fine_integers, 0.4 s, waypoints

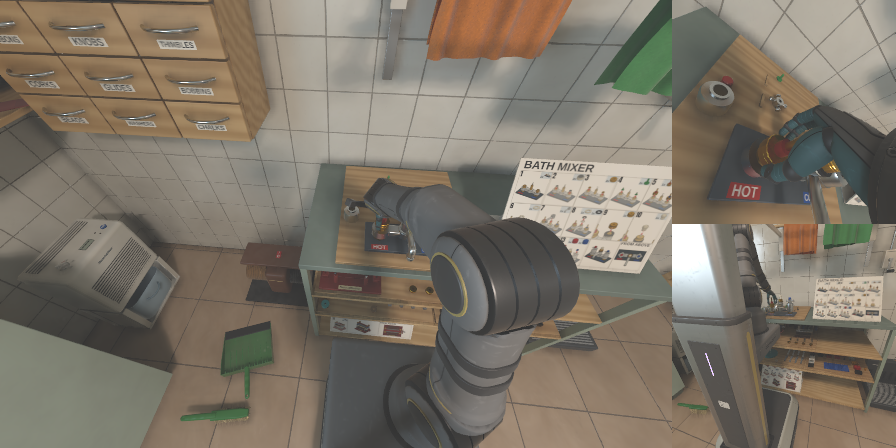R 490 73 858, -1 1 -100, 91 -41 -1, 47, tips 13 9 105, 18 69 105, 3 69 106. Base. Camera 15 166 1406, 63 6 -77, 9 -100 0
49039,7262,85817,-26284,-17021,55,4713,1274,936,10463,1751,6896,10539,293,6921,10559,0,0,0

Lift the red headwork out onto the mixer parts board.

49063,7008,87309,-31300,-3026,-4,4702,1261,963,10462,1776,6905,10538,292,6893,10558,6,9,3
